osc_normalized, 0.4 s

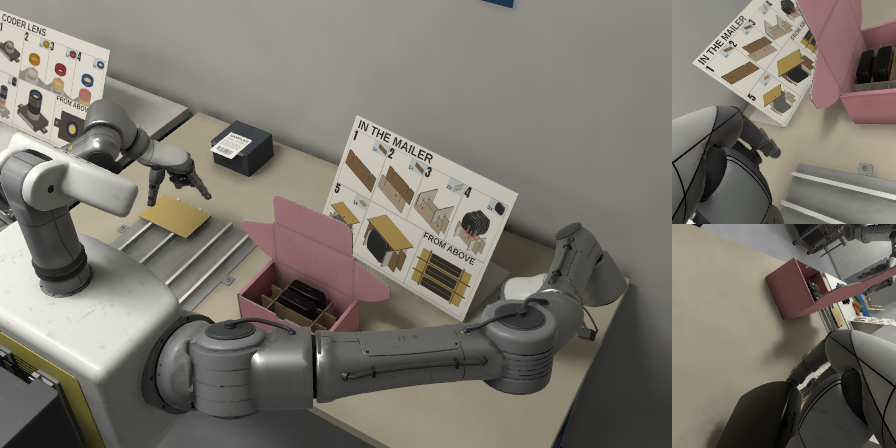R 661 -443 99, 33 18 -93, -39 92 4, 55, tips 11 1 134, 16 97 136, 7 48 69, -11 45 61. L 520 270 189, 0 -1 -100, -71 71 -1, 71, tips 9 9 133, 17 -110 135, 7 -47 80, -11 -43 71. Base. Camera -329 -674 1257, 61 40 -68, 53 -85 -1

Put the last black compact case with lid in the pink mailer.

[0.000, 0.004, 0.051, 0.000, 0.000, 0.000, 0.23, 0.000, -0.001, -0.006, 0.000, 0.000, 0.000, 0.000, 0.000, 0.000, 0.000, 0.007, -0.004, 0.000, 0.000, 0.000, 0.000, 0.000, 0.000, -0.36, 0.000, 0.000, 0.000, 0.000, 0.000, 0.000, 0.000, 0.000, 0.000, 0.000, 0.000, 0.000, 0.000, 0.000, 0.000]
